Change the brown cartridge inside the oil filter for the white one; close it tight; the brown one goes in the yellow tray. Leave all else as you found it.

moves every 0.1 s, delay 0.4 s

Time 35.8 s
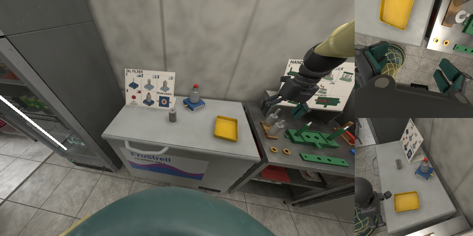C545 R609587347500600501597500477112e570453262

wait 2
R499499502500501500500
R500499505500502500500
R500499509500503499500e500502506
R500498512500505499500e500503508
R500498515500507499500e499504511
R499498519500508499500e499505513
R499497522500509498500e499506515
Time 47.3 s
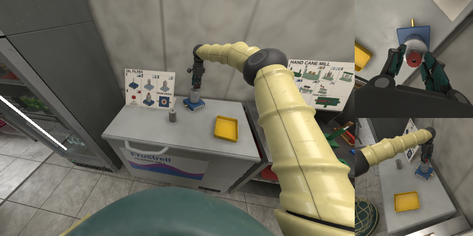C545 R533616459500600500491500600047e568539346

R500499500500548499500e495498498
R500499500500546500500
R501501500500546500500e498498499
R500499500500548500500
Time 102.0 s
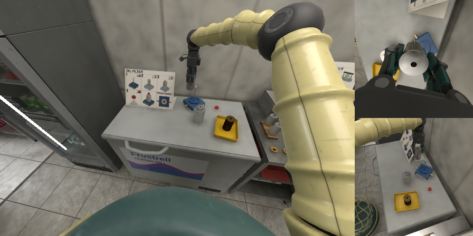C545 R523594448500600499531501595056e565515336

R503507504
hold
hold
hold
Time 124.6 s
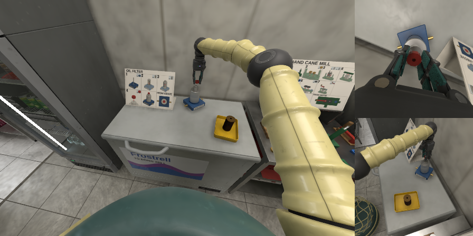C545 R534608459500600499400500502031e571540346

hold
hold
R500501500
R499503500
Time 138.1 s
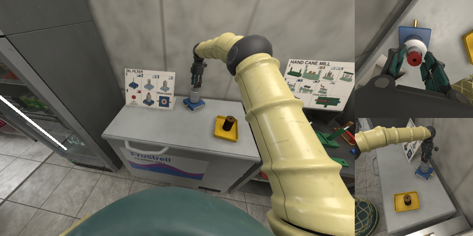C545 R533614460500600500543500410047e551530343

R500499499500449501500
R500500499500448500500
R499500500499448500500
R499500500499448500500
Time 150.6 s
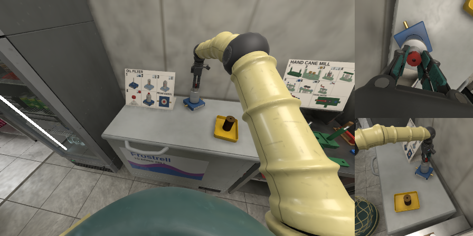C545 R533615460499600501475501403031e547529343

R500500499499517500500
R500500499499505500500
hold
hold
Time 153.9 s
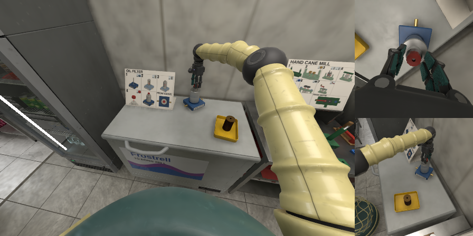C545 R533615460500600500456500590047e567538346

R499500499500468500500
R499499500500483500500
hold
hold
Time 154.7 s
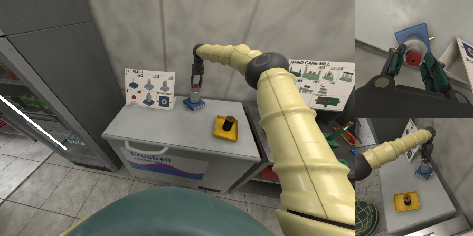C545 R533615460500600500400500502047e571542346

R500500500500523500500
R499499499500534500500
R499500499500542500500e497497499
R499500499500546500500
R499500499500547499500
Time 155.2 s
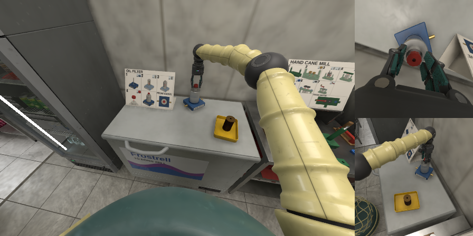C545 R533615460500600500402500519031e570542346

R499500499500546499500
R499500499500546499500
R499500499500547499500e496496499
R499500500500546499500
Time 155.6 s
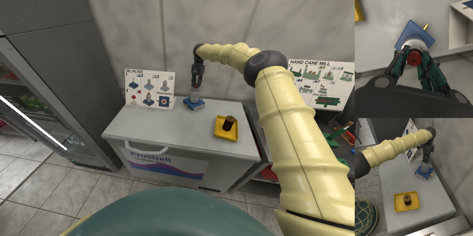C545 R533615460500600500429500570030e569540346

R499500500500546499500
R498500500500546499500
R498500500500546499500
R499500500500545499500
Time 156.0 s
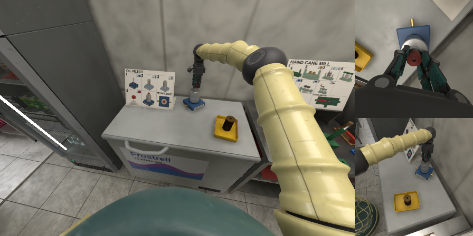C545 R534615460500600500492500600030e567538346

R499500500501540499500
R499500501501533499500
R499500501500527499500
R499500501500523499500e496500500
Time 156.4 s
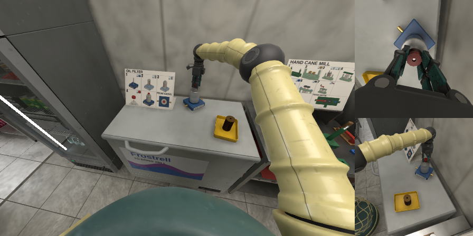C545 R533615460499600499558501581030e563536345

R499500501501522499500
R499500501501522499500
R499500501501522499500
R499500501501521499500
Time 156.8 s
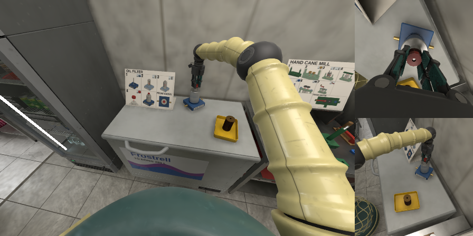C545 R533615460499600499589501545030e560534345

R500500501501521499500
R500499501501522498500
R500499501501522498500
R500499501500521498500
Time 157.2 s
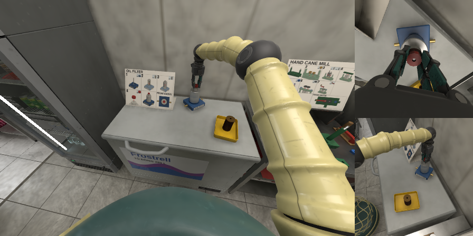C545 R533615460499600499599501513030e559534345

R500499501500521498500
R500499501500522498500e497500499
R500499501500522498500
R500499501500522498500
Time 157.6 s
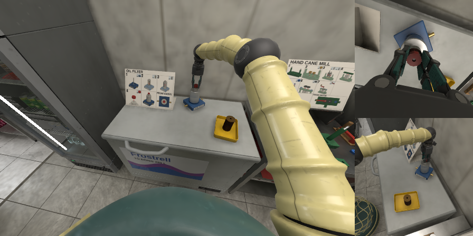C545 R533615459499600500598501479030e557532344

R500499501500522498500
R500499501500521498500
R501499501500516499500
R501499500500510499500
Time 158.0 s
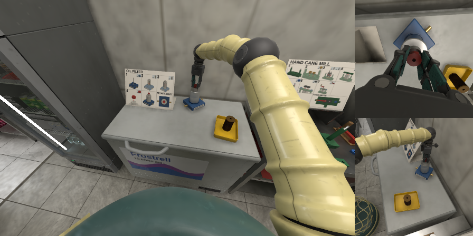C545 R533615460499600500586501448030e556532344

R500500500500500500500
hold
hold
hold
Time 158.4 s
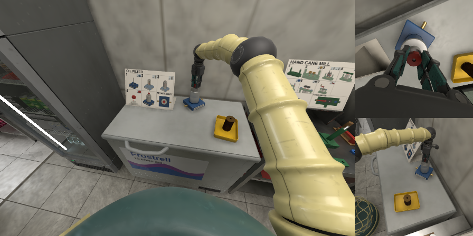C545 R533615460499600500569501428030e554531344

hold
R500500500500500500500
R500500500500504500500
R500500500500509500500
R500500500500512500500
R500500500500512500500
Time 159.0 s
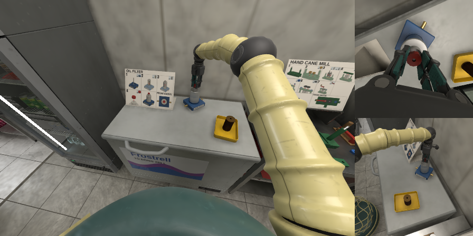C545 R533615460499600500570501428030e554531344

R500500500500508500500
R500500500500504500500
hold
hold
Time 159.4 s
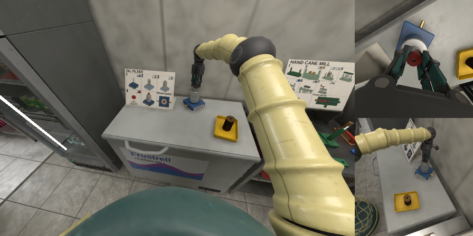C545 R533615460499600500561501421030e554531344

R500500500500502500537
hold
hold
hold
hold
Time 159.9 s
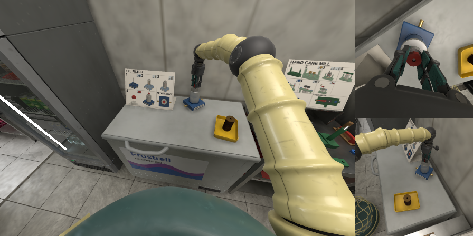C545 R533615460499600500558501419030e553531344

hold
R499495500
R499486499
R500476499
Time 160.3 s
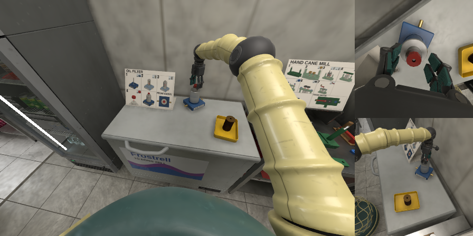C545 R533615460499600500557501418067e553531344

R500468499500500499500
R499465495
R496465489
R495468482
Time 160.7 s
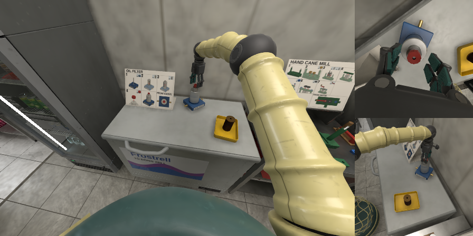C545 R533610459499600500557501418067e553529343

R495472477
R495479478
R496485484
R498492490e503488493
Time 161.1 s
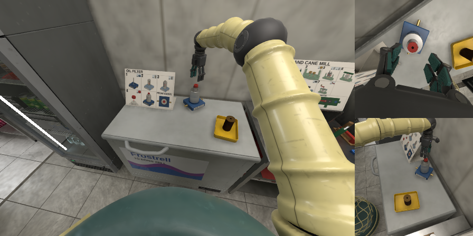C545 R532597456500600500557500418067e552522340

R499497496e503496498
Re501500500
R499500500500500499500
R499500500
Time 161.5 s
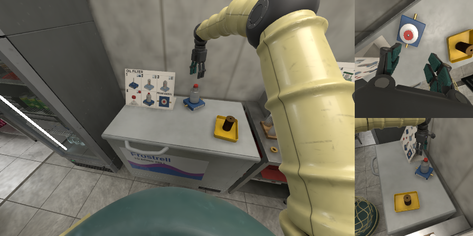C545 R530588448500600500557501418067e553508332

R500499500500500500500
hold
R500500500
hold
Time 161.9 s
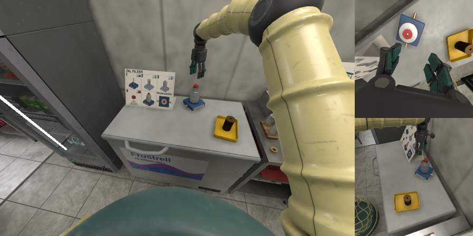C545 R530588447500600500557500418067e553506331

hold
hold
hold
hold
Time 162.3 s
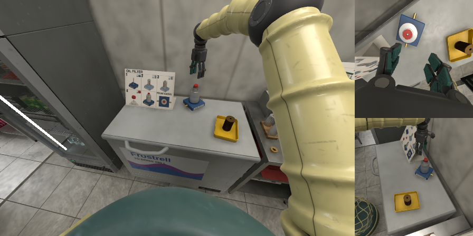C545 R530588447500600500557500418067e553507332

hold
hold
hold
hold
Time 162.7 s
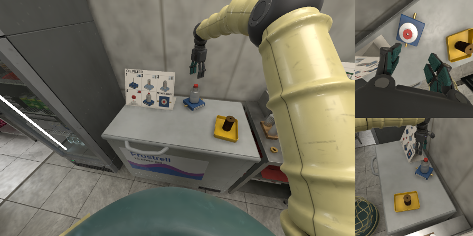C545 R530588447500600500557500418067e553507332

hold
hold
hold
hold
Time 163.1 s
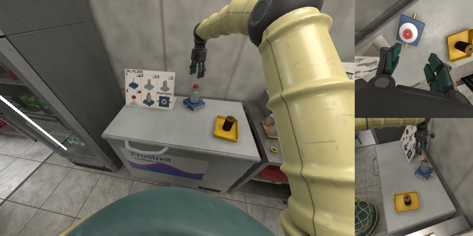C545 R530588447500600500557500418067e553507332

done
